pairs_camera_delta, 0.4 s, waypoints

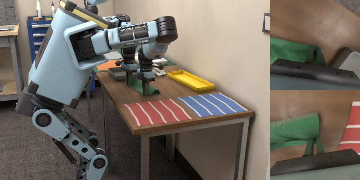R 57 12 1692, -1 95 31, 51 28 -82, 11. L -36 -42 1851, -1 95 32, -50 -28 82, 11. Base. Camera 1381, -1 -94 -34

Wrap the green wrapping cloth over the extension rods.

R: position x=-22 y=+7 z=-18 rotation rx=-3.5 ry=-1.7 rz=+6.1 | L: position x=-30 y=+4 z=-9 rotation rx=-3.6 ry=-2.0 rz=+5.7
